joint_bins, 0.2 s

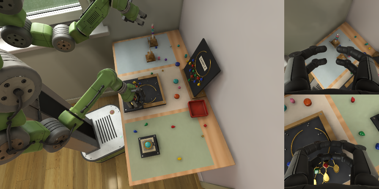R joints -33 -49 54 87 119 97 -48, 386 -158 37, 44 -34 -84, -61 -79 0, 0, tips 18 -8 130, 18 5 130, -18 7 129, -18 -7 130. L joints -11 -26 75 75 114 121 -95, 543 210 250, 47 33 -82, 57 -82 0, 22, tips 18 19 130, 18 -19 131, -18 -19 131, -18 19 131. Torso joints 760. Base. Camera 314 -494 804, 11 44 -89, 91 -40 -8

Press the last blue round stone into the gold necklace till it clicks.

148 136 131 124 135 122 111 35 128 121 129 128 138 129 128 136 129 128 120 129 128 128 128 128 128 128 128 44 128 128 128 128 128 128 128 128 128 128 128 128 128 128 128 128
